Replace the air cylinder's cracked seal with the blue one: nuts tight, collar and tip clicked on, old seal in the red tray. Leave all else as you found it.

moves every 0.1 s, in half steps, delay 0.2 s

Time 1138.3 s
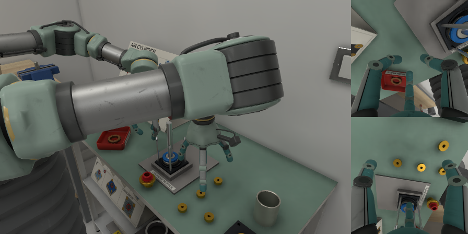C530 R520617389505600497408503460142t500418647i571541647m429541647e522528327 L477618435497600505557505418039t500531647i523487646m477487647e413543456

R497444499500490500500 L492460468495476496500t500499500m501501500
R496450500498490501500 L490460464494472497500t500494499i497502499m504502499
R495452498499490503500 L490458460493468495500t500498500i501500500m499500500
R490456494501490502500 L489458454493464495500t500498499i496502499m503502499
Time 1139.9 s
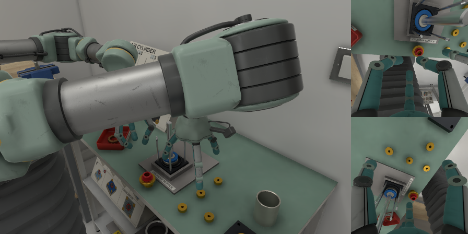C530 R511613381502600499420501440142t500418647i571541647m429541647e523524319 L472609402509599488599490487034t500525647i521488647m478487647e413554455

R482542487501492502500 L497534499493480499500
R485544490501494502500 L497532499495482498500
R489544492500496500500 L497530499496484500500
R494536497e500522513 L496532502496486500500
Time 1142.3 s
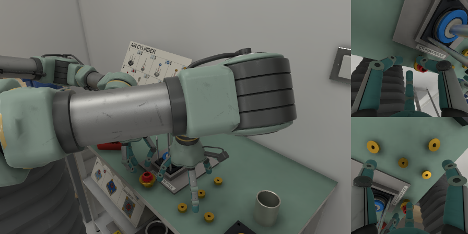C530 R508628379501600500424501435142t500418647i571541647m429541647e524533320 L471629401513598483599489513034t500525647i521488647m478487647e407571453

R496522502 L496522502
R496516502 L498516501
R497508499 L498508501
hold
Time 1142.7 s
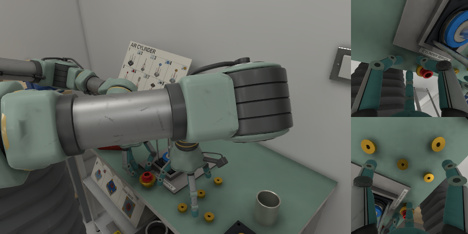C530 R508632379501600500424501435142t500418647i571541647m429541647e524536321 L471633402513598483599489513034t500525647i521488647m478487647e406574452

L497500499
R497498499
hold
hold
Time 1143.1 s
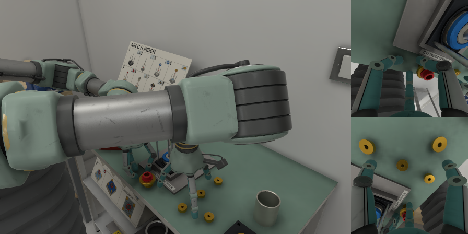C530 R508633379501600500424501435142t500418647i571541647m429541647e524537321 L471634402513598483599489513034t500525647i521488647m478487647e406574452

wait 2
R494498501 L502496495
R488498504500498500500 L505496488
R483498507 L507496487
R482496509 L506496490
R484496508 L503496494
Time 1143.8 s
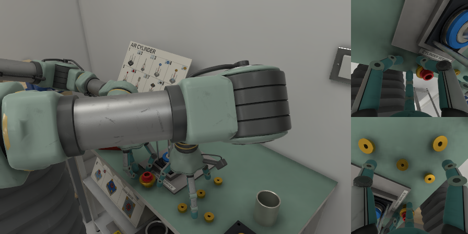C530 R507633380501600500425501434142t500418647i571541647m429541647e524537322 L472634400513598483599489512034t500525647i521488647m478487647e408574451

R486496507 L503498494
R487498505 L505498493
R489498506 L505498493
L506496495m500501500
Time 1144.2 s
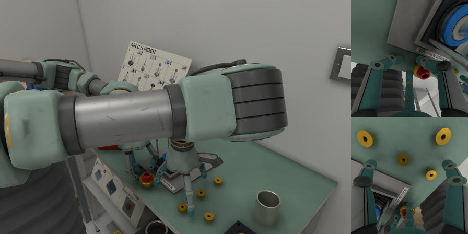C530 R505633381501600500425501434142t500418647i571541647m429541647e523537324 L473634399513598483599489513034t500525647i521488647m478487647e409574450

R496498505
R497498506m496502498 Lm498503500
R498496510m495502497 L497498499m498504500
R500496509m494503497 Lt500501500m498505500
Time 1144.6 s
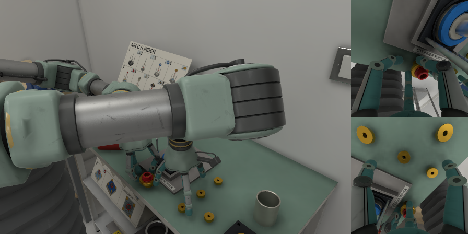C530 R504633382501600500425501434142t500418647i571541647m433539649e523537324 L474634398513598483599490512034t500525647i521488647m480485647e410574449

Rm492503496 L496498500
Rm491503496 Lm499505500
Rm490503496
Rm489503496 Lm500505499
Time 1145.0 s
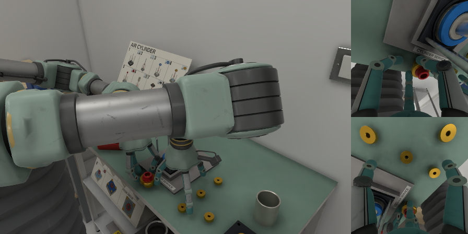C530 R505633383501600500425501434142t500418647i571541647m434540648e523537325 L474634399513598483599489513035t500525647i521488647m478486647e410574450

Lt500500499
Rm488503495 Lm500505499
hold
Rm488503495 Lm500506499
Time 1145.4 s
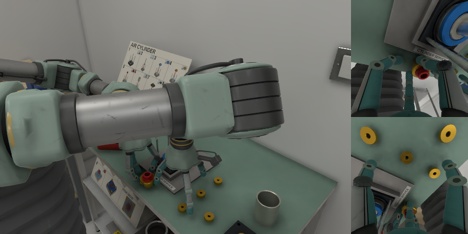C530 R505633383501600500425501434142t500418647i571541647m432540648e523537325 L474634399513598483599489513034t500525646i521488647m478486647e409574450

R495496503m488504495 Li499501499m502504499
Rm487504494 Lt500497500i494503498m506505498
R495494503 L500494500499500498500t500496499i493504497m507505497
R495492503m488504494 L500490500
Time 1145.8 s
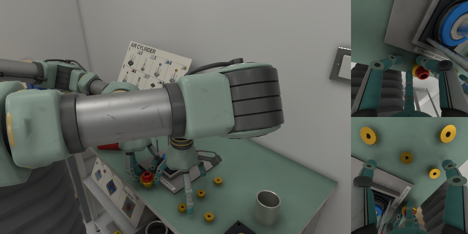C530 R505633383501600500425501434142t500418647i571541647m431540648e523537325 L474634399513598483599490513034t500525646i521488646m478486647e409574450

R496488502m489504494 L497488499t500497499i498501499
R496486502 L497486499t500498500i502499501m501506499
R496482502500502500500 L497482499t500499500
R496466502 L500468500i503498501m499505500
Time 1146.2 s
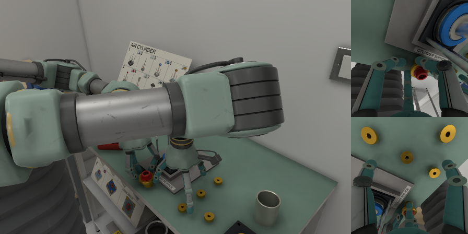C530 R505632383501600500425501434142t500418647i571541647m428541646e523537325 L474633399513598483599489513026t500523646i515491644m483484646e409574450

R498450501500504500500m492503496 L503450501500504500500t500500501i503498501m499505500
R497438499500510500500 L506438503500508500500
R498434496500514500500m493502497 L510432506500514500500i502499501m499505500
R498434496500518500500 L512434510499516498500
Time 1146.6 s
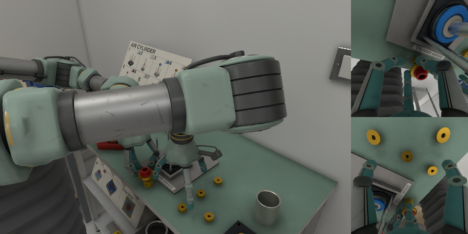C530 R505627383501600500424501435142t500417647i571541647m427542646e523532323 L474628399513598483599489512030t500523646i518489645m482484646e410569452

R499436498500518500500e497460490 L515438512499518498500m499505500
R498440496501520502500m493502497 L516440514499520498500
R498440496501522502500 L517440516498522501500t500501499
R498438496500522500500 L516438514498522501500
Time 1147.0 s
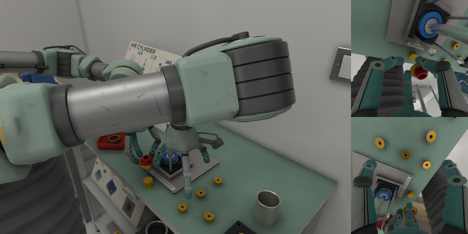C530 R506616382502600500418501443142t500417647i571541647m428541646e523526321 L477617401511598481599489502031t500523647i519489646m481484647e413561453

R498438496500522500500m493503497 L516440514500522500500m499504499
R496440497500522500500m494503497 L518440513500522500500
R496440497500522500500 L518440513500522500500i501500500
R496440500500522500500m495503497 L518438513499522498500
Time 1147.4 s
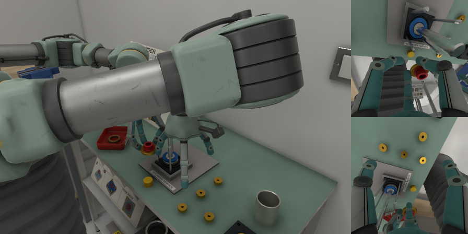C530 R506606381501600499411501454142t500417647i571541647m427541646e522520317 L480607404508598480599489488032t500524646i519489646m481484647e415552453

R495438498500522500500 L516440514499522498500t500498500i499501499m501505499
R496440500500524500500 L516440514499522498500t500496499i496502498m503507498e517462489
R496442502500524500500 L519442515500522500500t500496499i495503498m505507498
R498446505501524502500 L523446517500522500500t500497499i497501499m503507498
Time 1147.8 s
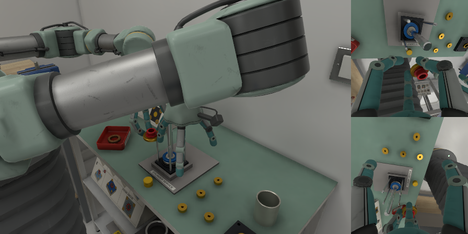C530 R506596381501600499406501467142t500417647i571541647m428541647e521515315 L483597407506598479596489475031t500524646i519489645m481484646e418544452

R502452508501522502500 L525454521500524500500t500499500i500500501m501506499
R505460513500522500500 L529462525500524500500i502499501m499505500
R509470518500522500500m495503497 L533472528500522500500t500500501i503498501
R511482521500520500500 L531482529500520500500m498504500
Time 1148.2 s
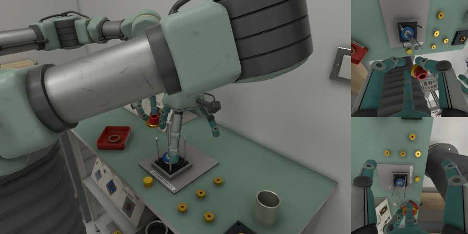C530 R506588381501600499402500480142t500417647i571541647m428541646e521511315 L487589411502598478592489462027t500523646i516491645m483485646e421536449

R512490523500518500500 L530492527499516498500i502499501
R511500521500516500500 L527500526499514498500
R510508519502514499500 L525508523500514500500t500501500
R506522515502510499500 L518522518500510500500t500501499
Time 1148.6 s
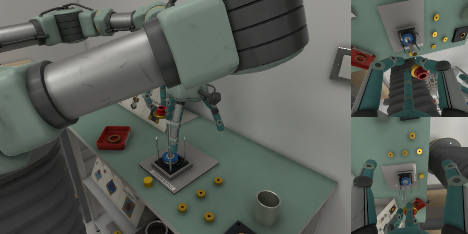C530 R509585385501600498400500492142t500417647i571541647m429541646e520511318 L494586416500598478587489452030t500523647i519489646m482485646e425533445

R503532510 L509532509500506500500m498503500
R498532505 L501534502i501499500
R497522504500502500500 L497524499
R496512502 L496512497
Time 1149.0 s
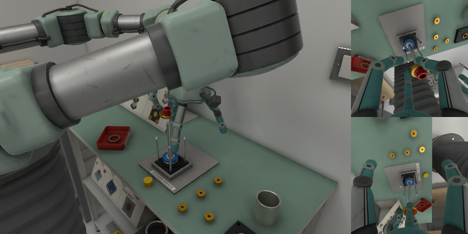C530 R510590387501600499400501498142t500417647i571541647m429541646e521514320 L497591419498598478584490447031t500524646i520489646m481485646e428535442

L496504497
Lt500499500i499501500m500504500
Lt500498500i498502499m501505499
Li497502499
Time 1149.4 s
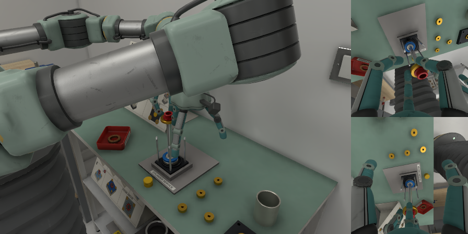C530 R511593387501600498400501498142t500417647i571541647m429541646e521515320 L497594419498598478584490447032t500524646i520488646m481485646e428536442

Lt500499500i499501500
Lm499504500
Lt500501500i501499501
R497498499 L495500496i501499500
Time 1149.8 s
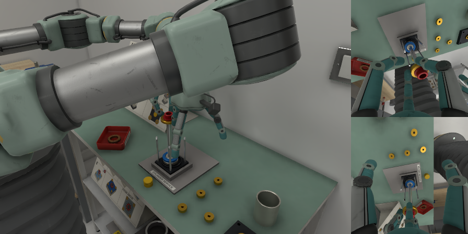C530 R511593387501600498400501498142t500417647i571541647m429541646e521515320 L497594419498598478584490447029t500523646i518490646m482485646e428536442

R496500497 L495502494m499504500
R496506497 L495506494i501499500
R496510500 L495508496m498503500
R496512500 L496512497
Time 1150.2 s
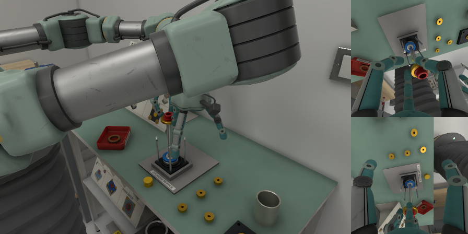C530 R511593387501600498400501498142t500417647i571541647m429541646e521516320 L497594419498598478584490447031t500524646i519489646m481485646e428537442

R496512502m495503498 L496514497
R496512502 L496514497
R498512501 L496512497
R497512499 L496512497
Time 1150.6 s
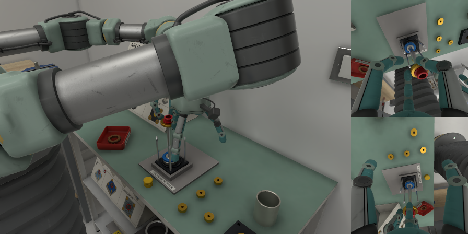C530 R510596387500600499400500498142t500417647i571541647m429541647e521517320 L497597419498598478584489447032t500524646i520488646m481485647e428539442

R496514500 L496514497
R496520500m495504497 L496522497
R496530502 L496532497
R496548502 L496550497
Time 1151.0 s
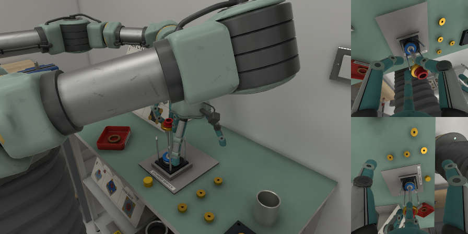C530 R510599387500600498400500498142t500417647i571541647m429541647e522519321 L497600419498598478584489447032t500524646i520488646m481485647e428541442

R496564502m494504497e504538516 L496564497
R496572502 L496574497
R496574500 L496574497
R496568500 L495570498
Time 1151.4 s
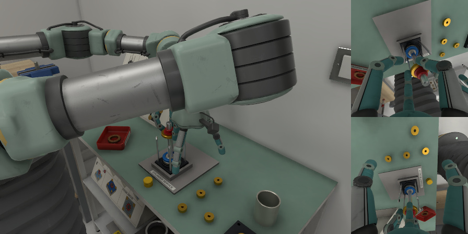C530 R511608387500600498400500498142t500417647i571541647m429541647e523525323 L497609419498598478584490447032t500524646i520488646m481485647e428547441

R496560500 L495560498
R498544501 L496544497t500501501i502499501m498503500
R497528499 L496530497m497503500
R499516498 L498516496t500501500m497504500
